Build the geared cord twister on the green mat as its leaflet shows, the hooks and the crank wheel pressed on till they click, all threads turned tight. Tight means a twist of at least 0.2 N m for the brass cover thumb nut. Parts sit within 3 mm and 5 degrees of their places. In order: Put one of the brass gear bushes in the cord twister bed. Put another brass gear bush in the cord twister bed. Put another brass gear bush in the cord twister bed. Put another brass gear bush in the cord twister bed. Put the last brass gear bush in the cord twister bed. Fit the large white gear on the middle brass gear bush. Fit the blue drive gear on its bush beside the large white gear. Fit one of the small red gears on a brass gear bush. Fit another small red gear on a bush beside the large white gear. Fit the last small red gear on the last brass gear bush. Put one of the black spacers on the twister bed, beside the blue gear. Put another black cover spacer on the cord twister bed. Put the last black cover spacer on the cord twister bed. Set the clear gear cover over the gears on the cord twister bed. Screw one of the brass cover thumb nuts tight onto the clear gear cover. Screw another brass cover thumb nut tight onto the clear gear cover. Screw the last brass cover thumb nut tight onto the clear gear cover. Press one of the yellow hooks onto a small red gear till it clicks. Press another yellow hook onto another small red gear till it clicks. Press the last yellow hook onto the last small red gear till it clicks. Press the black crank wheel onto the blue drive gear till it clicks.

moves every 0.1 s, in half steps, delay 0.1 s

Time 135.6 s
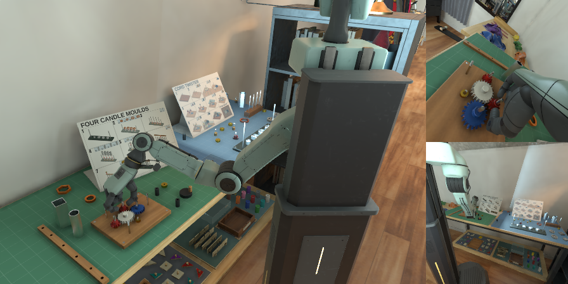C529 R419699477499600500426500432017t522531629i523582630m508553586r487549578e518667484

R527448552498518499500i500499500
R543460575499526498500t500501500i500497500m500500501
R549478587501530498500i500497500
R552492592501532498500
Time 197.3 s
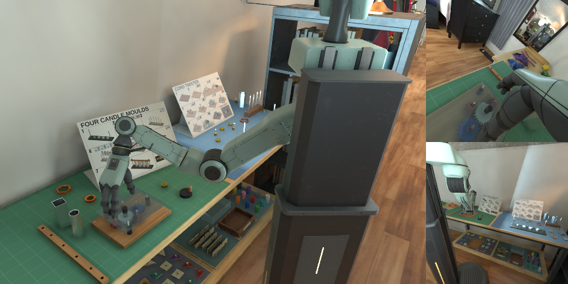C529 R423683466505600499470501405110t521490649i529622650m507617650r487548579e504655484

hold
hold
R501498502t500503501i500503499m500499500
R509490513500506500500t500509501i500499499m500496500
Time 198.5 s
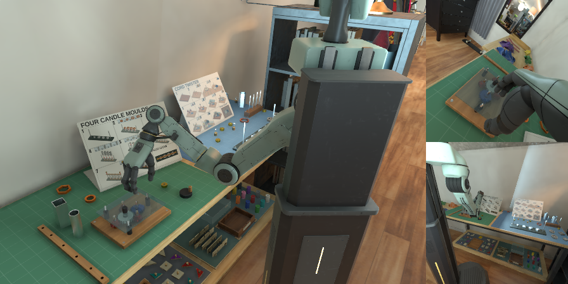C529 R437681494501600499443500418069t520514649i531603650m508602650r487548579e518665494

R544510586502524501500t500509500i500489500m501490500
R542514585502524501500t500508500i500489500m501490500
R540520583502524501500t500508500i500490500m500490500
R536532571502522501500t500499500i500499500m500499500
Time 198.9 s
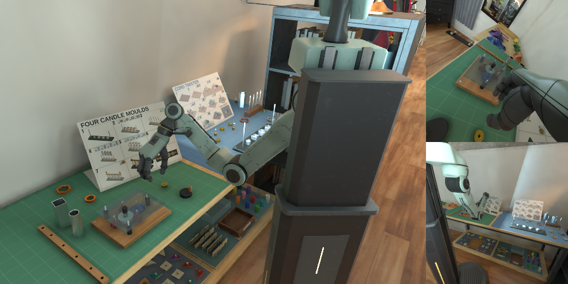C529 R447684513500600499428499430043t520525649i531588650m509588650r487548579e528670500

R528544554502518501500t500506499i500496499m500496499r500500498
R516544532502510501500t500501500i500497500m500497500r500500501
R505538512t500501500i500499500m500499500r500500501
R501522502502500499500t500506499i500497500m500497500r500500499
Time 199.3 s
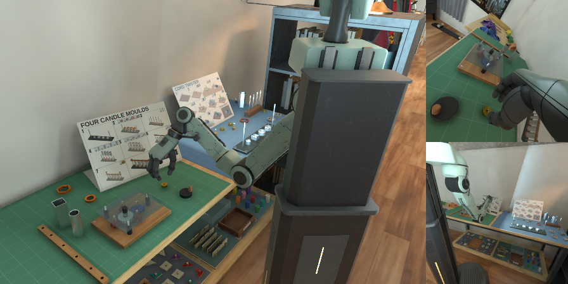C529 R452693523499600499421499439035t520529648i531584650m508583650r487548579e536673502

Rt499500500i500499500m500499500r500500501
R501500498t500502500r500500501
Rt501508499i499496500m500496499r500500498
R500502500t500501500i500499500m500499500r500500499
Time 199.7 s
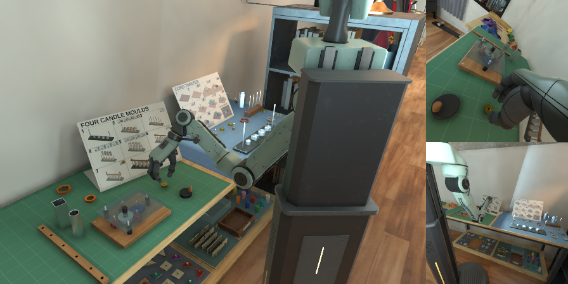C529 R452695523500600500421500439032t519531648i531582650m508582649r487548580e536674501

R498512499t500497500m500501500r500500501
R498524499t499494501m500502501r500500502
R500530500i500501500r500500501
R500528500
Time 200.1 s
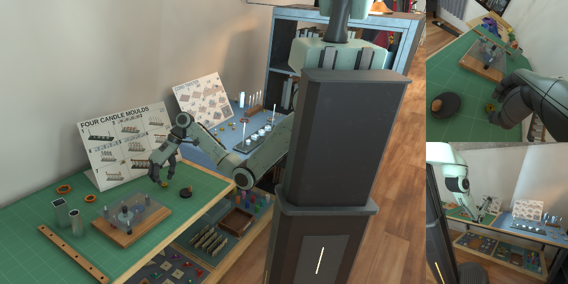C529 R452698523500600500421500439032t519531648i531581650m508582650r487548580e537674500

R500522500
R500516500
R500512500
R500508500
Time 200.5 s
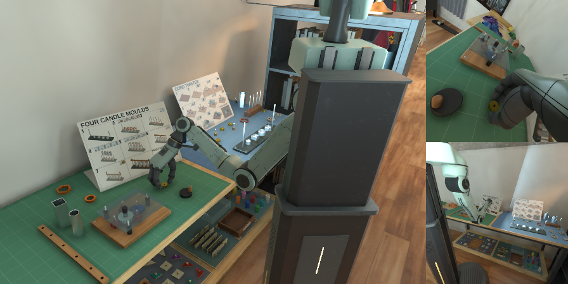C529 R452703523500600500421500439033t519530649i531582650m508582650r487548580e538675499

hold
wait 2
Rt500504500i500497500m500496500
Rt500508500i500494500m500495500
Rt500505500i500491500m500495500
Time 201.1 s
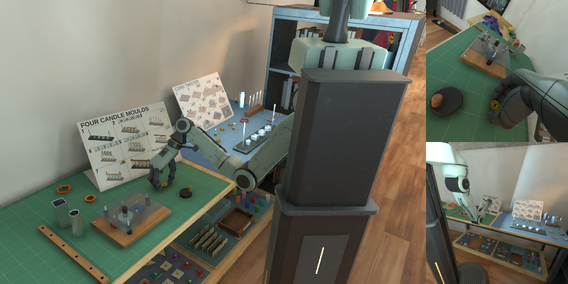C529 R452704523500600500421500439031t519530649i531581650m508581650r487548580e539675499

Rt500505500i500496500m500495500
Rt500499500i500501500m500495500
Rt501512497i499495498m500495498r500500498
Rt502522493i499489497m499492496r500500496
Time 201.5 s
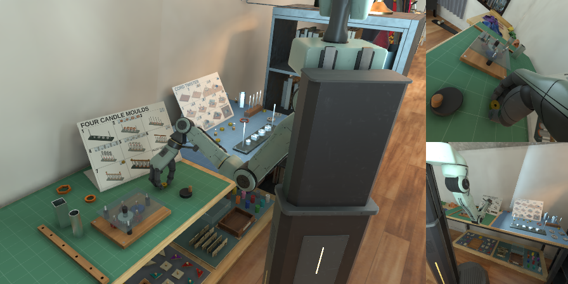C529 R452704523500600500421500439021t519535649i531576650m508575650r487548580e539675499

Rt502519494i499491497m499494496
Rt502520494i498490497m499492496r500500496
Rt502523492i498487496m500490495r500500497
R500494500t503524492i498486496m500489496r500500497
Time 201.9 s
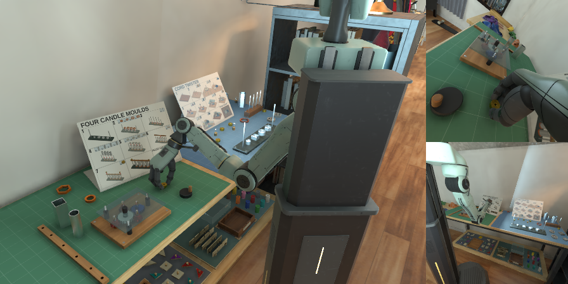C529 R452704523500600500421500439017t519538648i531575650m507574649r487548575e539675499

R500486500t503525491i498485495r500501497
R499472498r500501497
R498456493500498500500r500501497
R483444478498490499500
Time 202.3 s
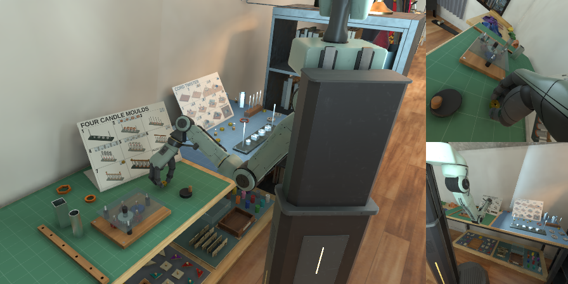C529 R451700523500600500421500439016t520539648i532575650m508574649r487549571e538675500

R462440453498476499500r500501498
R444450434500466500500t503528489i496484494m500487494r500501498
R437464423500464500500t502524491i497486495m500489495r500501498
R434474420500464500500t503528489i497484494m499487494r500501499
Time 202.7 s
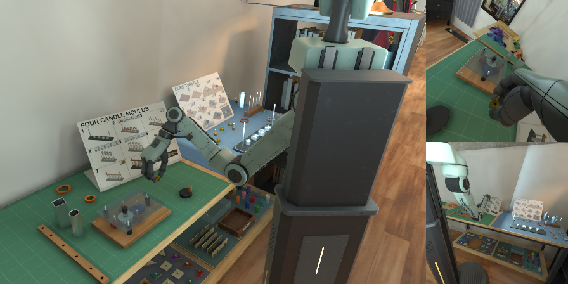C529 R444688514499600500432500427016t520539648i531575650m508574649r487550568e528669501

R434478418500462500500t504532487i497482493m499486493
R432480418500462500500t504535485i496480493m499484493
R432480420500464500500
R434480420499466502500
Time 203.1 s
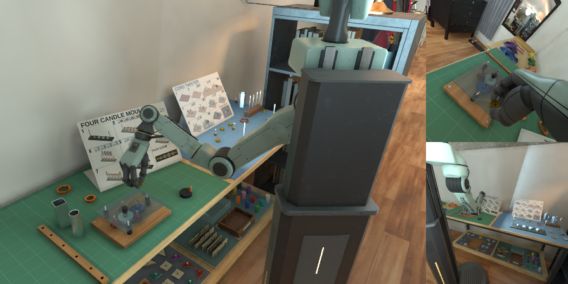C529 R429684495500600501456501410015t520539648i531575650m507573649r487551567e512659497

R437480423499466502500m500485493
R444484429499468502500t503532487m500486494
R451490440499474502500t503531488i497481493m500487494
R456494450499478502500t503530488
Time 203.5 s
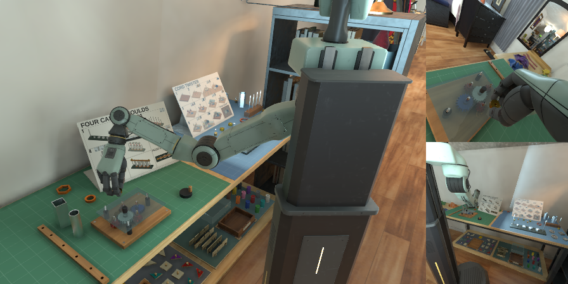C529 R415680478501600501482501402015t520540648i531575650m507573649r487551567e496643490

R464504458499482502500
R477518472499488502500t503529489m500488495
R489522486t503528489i497482493
R497512497
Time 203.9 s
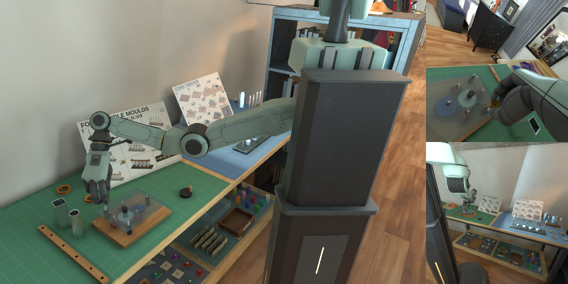C529 R407681469501600501496501400015t520539648i531575650m507573649r487551567e487630486

R499504502499500502500t502526490i497483494m501489495
Rt501519494i497487496m501493497r500501499
hold
R500500500
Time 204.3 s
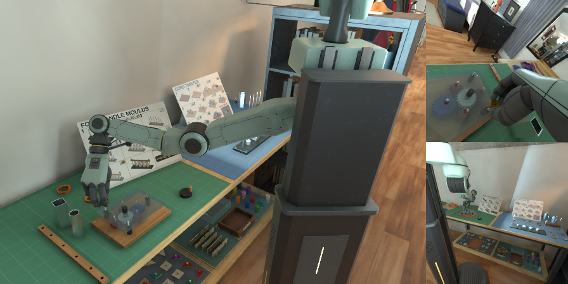C529 R406683468500600500496500400016t519539648i532575650m508574649r487552567e487630486

R500504500
R499508502t502521493m500492497r500500501
R499510502t502522492i497486495m500491496
R500508500t503523492
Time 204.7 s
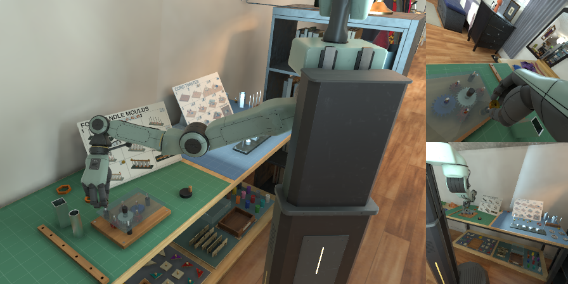C529 R406684468500600500496500400017t519538648i531575650m508574649r487552567e487630486

R500508500t503524492
R502510501m500490496
R502510501t503525491i497485494
R500512500
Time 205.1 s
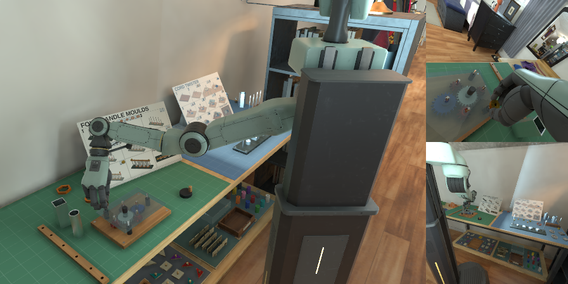C529 R406686469500600500496500400016t519538648i531575650m508574649r487552567e487630486

R498510499i497485495
R500508500
R500506500
hold
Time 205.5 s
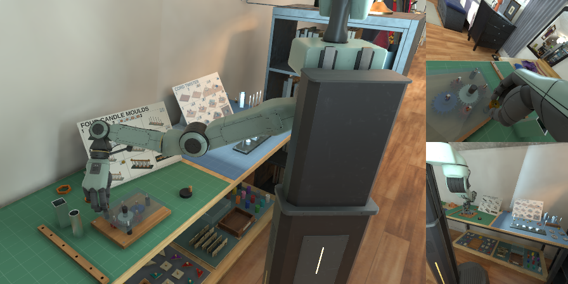C529 R406689469500600500496500400016t519539648i531575650m508574649r487552567e487630486

Rt503528489i497483493m499489495
R500502500t503525491i497484494m499490496
Rt503526490
Rt503530488i497482494m500488495
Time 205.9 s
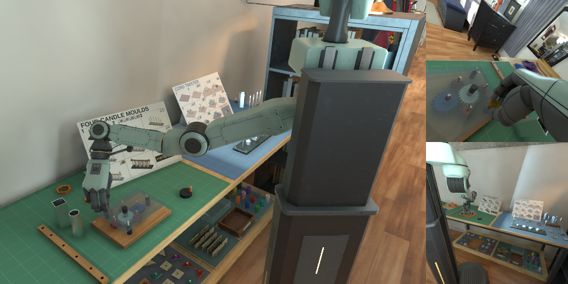C529 R406689469500600500496500400016t519538648i531575649m508573649r487552567e487630486

R500500500500508500500t504535485i497479492m500486494
R500500500500524500500
R500502500500534500500
R501500498500538500500
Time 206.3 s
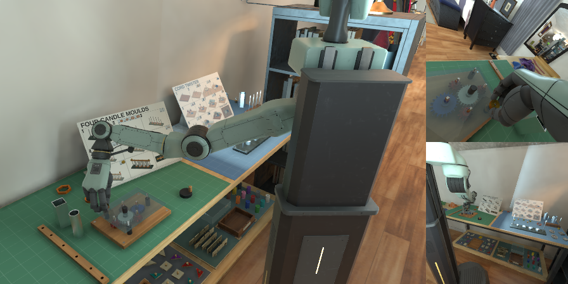C529 R406689469500600500488500401015t519539648i532574649m508573649r487552567e490635486

R501500498500540500500t505533486i496480492
R500502500499546502500t505532487i496481493m500487494
R502502501499558502500t505531488i496482493m500488495
R502500499500566500500t505530488
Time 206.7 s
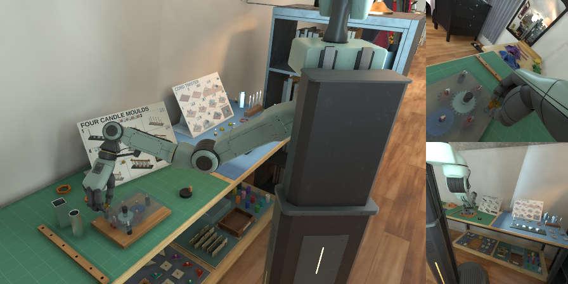C529 R406689469500600500457500410015t519539648i532574649m508573649r487552567e498648485

R501502498500570500500t505529489i496482494
R501502498500574500500i496483494m499489495
R503502497502576501500t504529489
R501502496502574501500t504528489
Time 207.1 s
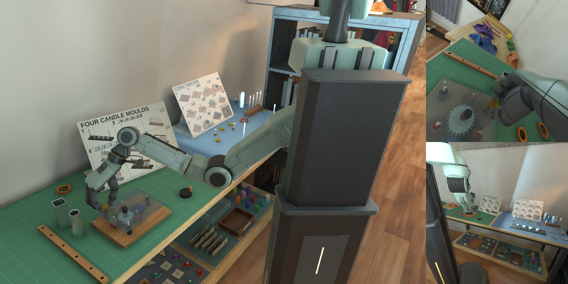C529 R407689469500600499417499444016t519539648i531575650m508573649r487552567e510661480

R501502498500574500500
R501502498500574500500
R499502498502572499500
R499500496502572499500t504530488i497481493m500489495
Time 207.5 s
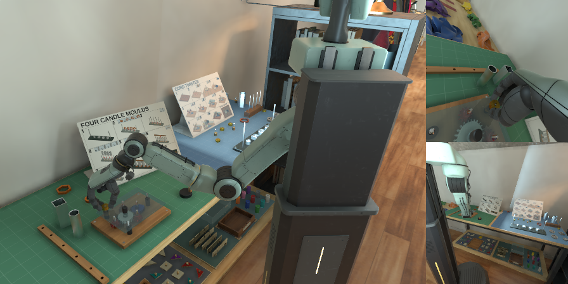C529 R407689468499600499400499498016t519539648i530575650m508573649r487552567e516667473

R501500496502574501500
R499502498502574501500
R499500498501574498500
R499500498501576498500
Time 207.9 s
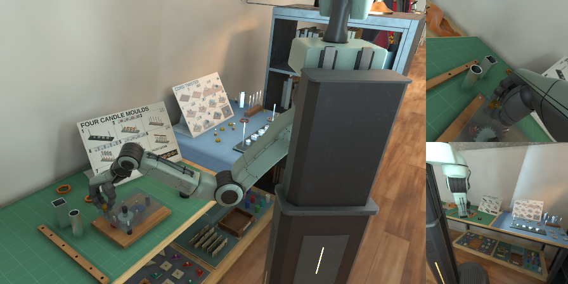C529 R407689468499600499415499552016t519539648i530574650m508573649r487552567e515665465

R499502498502578499500
R499500498502576499500
R499500498501572498500
R499500498501566498500
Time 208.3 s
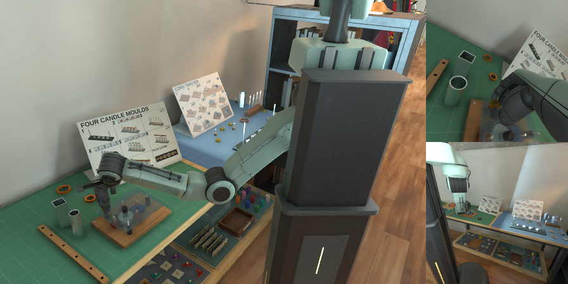C529 R407689468499600500458500591016t519539648i530575650m508573649r487552567e506656457

R499500498501556498500
R499500498501546498500
R498500499499542498500
R498500499498540499500
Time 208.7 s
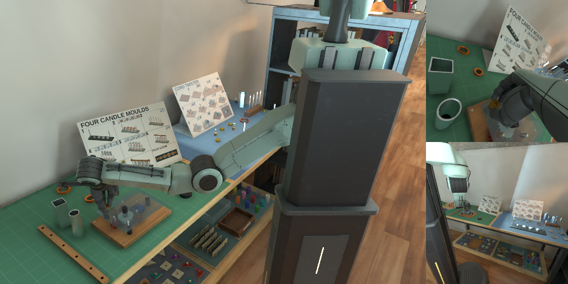C529 R407689468499600500500500600016t518539648i530575650m508574649r487552567e495642454

R498500499500528500500
hold
hold
Rt506528490i497482494
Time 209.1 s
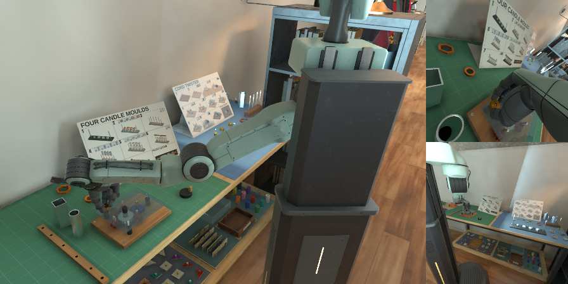C529 R406689468499600501521500598016t518539648i530575650m508574649r487552567e489632453

R501500498499496498500t502513496i499492497m500495498
R501500498499494498500t499500500i500501500m500500501
R499500498500492500500t499500500m500501500
R498500499500476500500t499499500
